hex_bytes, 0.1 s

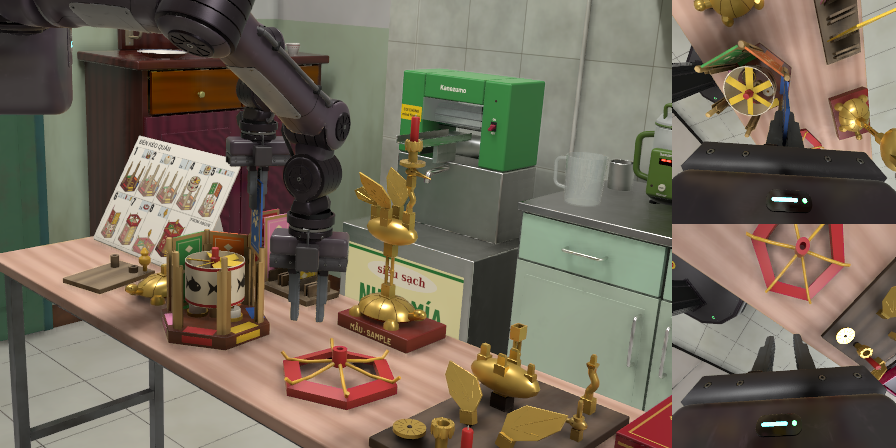R -22 461 1184, 0 100 0, 100 0 -7, 26. L -130 387 1543, 0 100 0, 95 0 32, 4. Base. Camera 1392, 1 26 96, 100 -4 0

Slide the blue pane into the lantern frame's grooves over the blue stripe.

800800800800800800C337FB802809800800800FFF800800800
